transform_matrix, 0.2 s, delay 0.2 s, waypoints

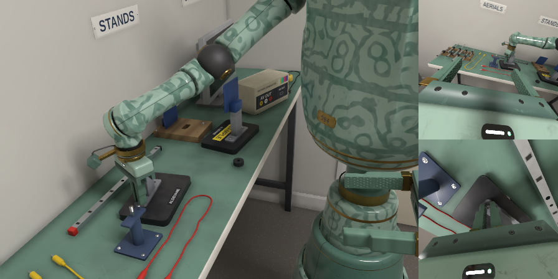R 551 -168 35, 0 0 -100, 27 -96 0, 9. L 343 292 256, 74 -67 -12, -67 -74 -2, 110. Base. Camera 645 570 567, -32 -82 -47, -92 39 -7
right matrix: 0.964 0.267 -0.004 0.551 0.267 -0.964 0.003 -0.168 -0.003 -0.004 -1.000 0.035; gripper: 0.009
left matrix: 0.078 -0.672 0.737 0.343 -0.095 -0.740 -0.665 0.292 0.992 -0.019 -0.122 0.256; gripper: 0.110
base: 0.000 0.000 0.000

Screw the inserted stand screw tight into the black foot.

right matrix: 0.560 0.828 0.000 0.551 0.828 -0.560 0.004 -0.168 0.003 -0.002 -1.000 0.035; gripper: 0.014
left matrix: 0.077 -0.672 0.737 0.344 -0.096 -0.740 -0.665 0.292 0.992 -0.019 -0.122 0.256
